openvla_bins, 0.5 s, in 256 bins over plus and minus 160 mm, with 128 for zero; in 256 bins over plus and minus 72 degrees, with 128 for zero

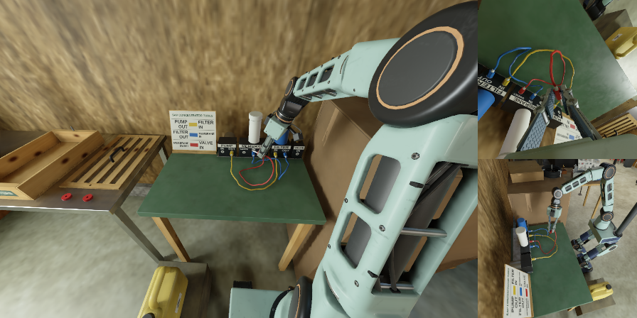R 103 -30 678, -26 60 75, -57 53 -62, 17. Base. Head 3 41. Camera 615, 0 -76 -65

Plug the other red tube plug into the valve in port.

213 132 164 128 166 161 0 128 128 128 128 128
